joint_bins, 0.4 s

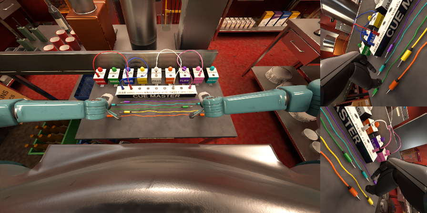R joints 71 48 -114 123 15 -86 86, 383 -252 74, 1 -38 -93, 100 4 0, 13, tips 15 27 124, 15 67 125, 7 44 75. L joints 61 58 -104 125 10 -83 79, 374 295 73, 1 37 -93, -100 1 0, 13, tips 15 -27 124, 15 -66 125, 7 -44 74. Torso joints 453. Base. Head 0 62. Camera 92 0 611, 47 0 -88, 0 -100 0

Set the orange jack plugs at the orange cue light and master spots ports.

109 92 113 108 114 81 126 34 128 128 128 128 128 128 128 128 128 115 91 108 109 108 78 126 34 128 128 128 128 128 128 128 128 128 129 128 128 128 128 128
